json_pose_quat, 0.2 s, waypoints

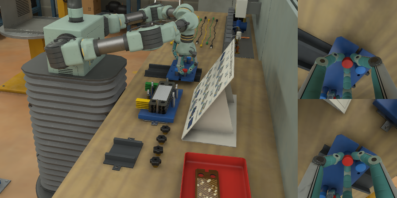R 507 132 61, 0 0 -100, -100 -2 0, 19, tips 0 -17 146, 16 9 146, -14 8 146. L 468 303 60, -1 -1 -100, 48 88 -1, 17, tips 0 16 146, 14 -8 146, -15 -9 146. Base. Camera 687 -1395 692, -20 87 -46, 97 23 1
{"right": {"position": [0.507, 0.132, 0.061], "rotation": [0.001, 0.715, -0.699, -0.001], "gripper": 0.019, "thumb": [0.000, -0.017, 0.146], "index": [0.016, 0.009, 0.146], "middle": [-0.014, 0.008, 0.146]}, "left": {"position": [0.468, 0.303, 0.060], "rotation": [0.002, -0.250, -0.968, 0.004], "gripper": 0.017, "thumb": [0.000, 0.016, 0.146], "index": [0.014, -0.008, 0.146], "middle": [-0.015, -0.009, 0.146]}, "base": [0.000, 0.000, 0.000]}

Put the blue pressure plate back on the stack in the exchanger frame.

{"right": {"position": [0.508, 0.132, 0.070], "rotation": [-0.001, 0.709, -0.705, -0.001], "gripper": 0.020, "thumb": [0.000, 0.013, 0.128], "index": [-0.019, -0.012, 0.118], "middle": [0.020, -0.011, 0.117]}, "left": {"position": [0.469, 0.303, 0.069], "rotation": [0.000, -0.254, -0.967, 0.003], "gripper": 0.034, "thumb": [0.000, -0.018, 0.121], "index": [-0.027, 0.015, 0.106], "middle": [0.024, 0.015, 0.107]}, "base": [0.000, 0.001, -0.001]}
